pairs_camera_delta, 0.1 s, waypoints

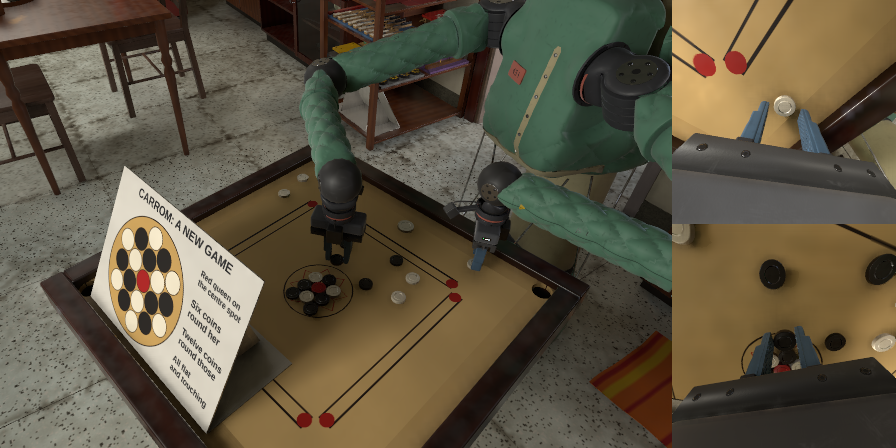R 4 71 1107, -2 74 67, 97 18 -17, 30. L 321 76 1121, -3 75 66, 29 -63 72, 42. Base. Camera 819, 2 -75 -66

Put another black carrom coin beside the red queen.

R: position x=-26 y=+12 z=-3 rotation rx=-0.4 ry=-0.2 rz=+0.0 grip=-7 | L: position x=+0 y=+0 z=+0 rotation rx=+0.2 ry=-0.5 rz=-0.7 | base forward=+0 left=+0 turn_left=+0.0
